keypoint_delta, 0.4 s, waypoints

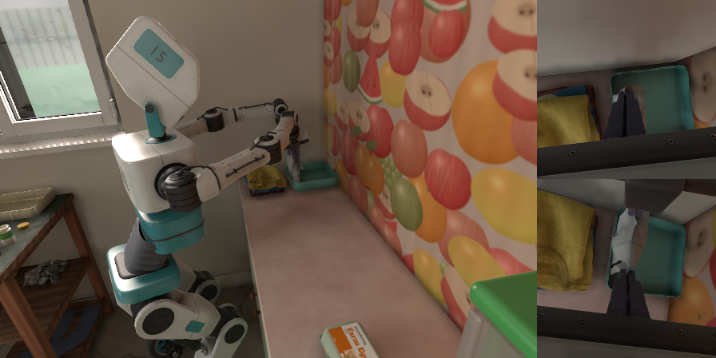R 89 553 1351, 12 89 43, 96 -21 16, 2. L 67 553 1479, 15 95 29, 96 -21 17, 2. Base. Camera 701, -3 43 90, 100 8 0

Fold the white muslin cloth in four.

R494459499490502499499502500 L495460498489502499497499501 B500500500
